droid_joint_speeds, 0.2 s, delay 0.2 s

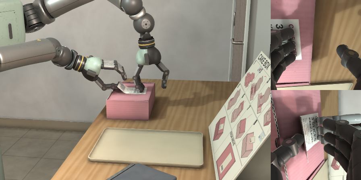R joints 82 15 -92 111 -31 -53 120, 557 189 117, 68 59 -44, 43 17 89, 31, tips 0 -28 145, 23 19 147, 0 20 147, -23 20 147. L joints 117 22 -128 73 -69 25 -20, 671 237 96, 12 5 -99, 92 37 13, 66, tips 0 43 145, 23 -41 147, 0 -41 147, -23 -41 146. Torso joints 662. Base. Camera 1311 -957 508, -49 82 -30, 86 51 -2

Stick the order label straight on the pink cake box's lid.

[-0.05, -0.07, 0.30, -0.07, -0.67, 0.16, 0.41, 0.80, 0.000, 0.000, 0.000, 0.000, 0.000, 0.000, 0.000, 0.000, 0.000, 0.000, 0.000, 0.000, 0.00, 0.00, 0.00, 0.00, 0.00, 0.00, 0.00, 0.44, 0.000, 0.000, 0.000, 0.000, 0.000, 0.000, 0.000, 0.000, 0.000, 0.000, 0.000, 0.000, 0.000, 0.000, 0.000, 0.00]
